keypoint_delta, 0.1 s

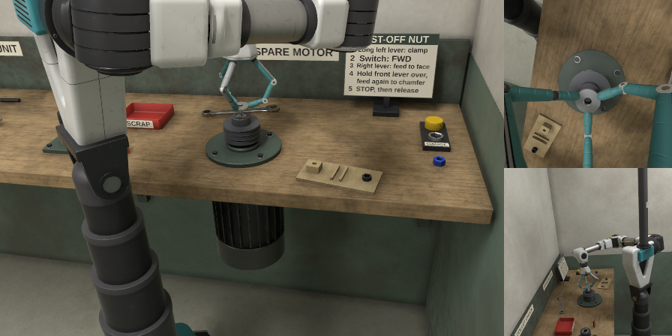R -60 505 1096, -6 99 -9, 42 10 90, 34, tips 0 -22 165, 20 13 165, -21 12 166. Base. Camera 598, -3 51 86, 100 6 0

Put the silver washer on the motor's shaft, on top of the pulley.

R501503500505501514493498487t500514493i479492489m520489490 B500500500
